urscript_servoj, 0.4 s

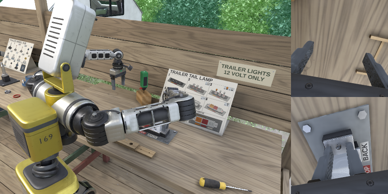R joints 99 33 -113 83 -75 71 -56, 505 -160 870, -3 10 -99, -98 -20 1, 24. L joints 105 38 -107 68 -75 88 -51, 551 275 963, 0 -1 -100, -98 -20 1, 88. Torso joints 366. Base. Camera -264 -707 1514, 66 60 -44, 68 -73 3
servoj([1.7354, 0.5804, -1.9660, 1.4539, -1.3017, 1.2365, -0.9762]) # right
rq_move(200) # right
servoj([1.8392, 0.6709, -1.8718, 1.1852, -1.3158, 1.5285, -0.8887]) # left
rq_move(51) # left
set_torso([0.366])
set_base([0.000, 0.000, 0.0000])

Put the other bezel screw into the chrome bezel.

servoj([1.6463, 0.6646, -1.8691, 1.3736, -1.1445, 1.2261, -1.1780]) # right
set_base([0.000, 0.000, -0.0003])
